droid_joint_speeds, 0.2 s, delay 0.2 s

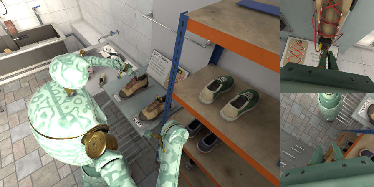R joints 121 96 -89 132 -126 150 -153, 236 -423 288, -12 12 -99, 71 71 0, 34. L joints 63 54 -64 113 65 -84 81, 546 227 163, 64 -1 -77, 2 100 0, 7. Torso joints 339. Base. Camera 29 -574 974, 39 54 -74, 80 -60 -2

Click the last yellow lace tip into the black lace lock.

[0.00, 0.00, 0.00, 0.00, 0.00, 0.00, 0.00, 0.69, -0.01, 0.00, 0.00, 0.00, -0.01, 0.00, 0.00, 1.00, 0.000, 0.000, 0.000, 0.00]
